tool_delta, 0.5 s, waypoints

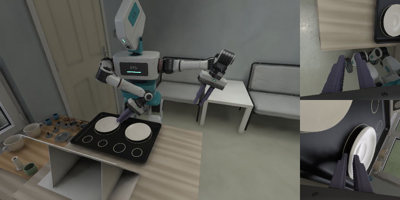R -222 631 809, -76 59 -26, -56 -81 -19, 14. L 253 434 705, -33 94 6, -93 -34 16, 24. Base. Camera 1438, -1 50 86, 100 3 0

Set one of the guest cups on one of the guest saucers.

R501493485514500500500 L500500500 B500500500
